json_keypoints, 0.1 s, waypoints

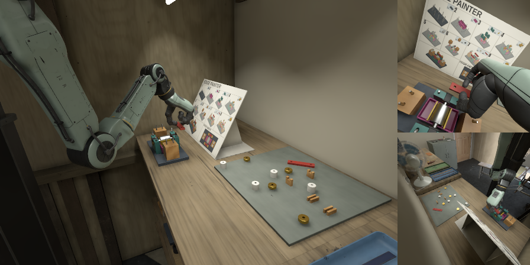R 362 431 950, -17 17 -97, 96 26 -12, 6, tips 22 38 129, 25 71 131, 8 54 75, -13 52 67. Base. Camera 383 -501 1277, 6 93 -37, 99 -9 -7
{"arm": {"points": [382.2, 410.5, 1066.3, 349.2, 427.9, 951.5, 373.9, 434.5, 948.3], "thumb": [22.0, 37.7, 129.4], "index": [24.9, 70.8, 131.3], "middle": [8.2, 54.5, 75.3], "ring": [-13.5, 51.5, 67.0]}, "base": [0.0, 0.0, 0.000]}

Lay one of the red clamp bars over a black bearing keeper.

{"arm": {"points": [356.0, 439.0, 1048.0, 324.5, 456.9, 933.2, 343.5, 462.7, 930.6], "thumb": [23.5, 50.0, 124.0], "index": [26.3, 59.6, 125.6], "middle": [8.2, 53.6, 76.0], "ring": [-13.5, 51.6, 66.9]}, "base": [0.0, -0.1, 0.000]}
